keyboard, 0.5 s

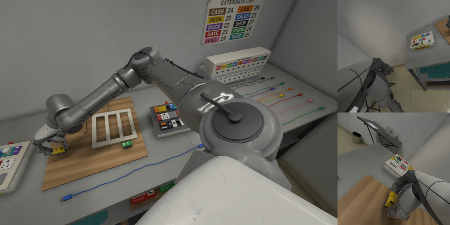R -474 558 318, 0 100 0, -95 0 -31, 41, tips 14 22 134, 26 79 135, 7 79 135, -11 45 61. L -620 332 -312, 0 100 0, 79 0 -61, 104, tips 9 10 133, 25 -112 135, 6 -113 135, -11 -113 131. Base. Head -52 46. Camera 641, 0 72 70, 100 0 0

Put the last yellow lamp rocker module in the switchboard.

R> d72 r20 w46 q18 x15 ring 0 2 -1
